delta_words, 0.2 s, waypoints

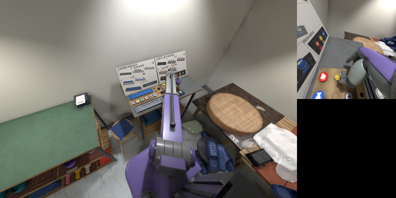R 312 760 875, -2 93 36, 100 0 7, 14, tips 18 29 113, 15 80 123, 6 37 87, -9 32 78, -19 32 71. Base. Head -31 50. Camera 814, 0 77 64, 100 0 0

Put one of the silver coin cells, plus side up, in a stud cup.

R right 0 open 45t497464510i500521496m500499500r500500500l501500500 E500500
